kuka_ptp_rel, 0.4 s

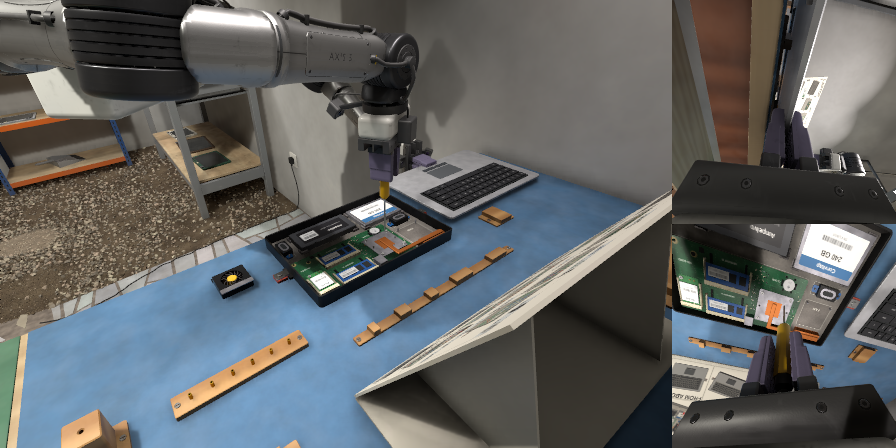R joints 89 26 -101 87 90 -79 -106, 575 -112 149, 0 0 -100, 23 97 0, 16. L joints 53 42 -93 69 -121 -36 101, 639 231 13, 75 -66 0, 0 0 100, 5. Torso joints 301. Base. Camera 659 -672 406, -26 80 -54, 96 26 -7

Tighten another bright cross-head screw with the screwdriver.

R: PTP_REL {A1 -0.84, A2 -1.06, A3 1.20, A4 -0.56, A5 -0.68, A6 -0.91, A7 -29.28}
R: GRIP(0.0)
L: GRIP(0.0)
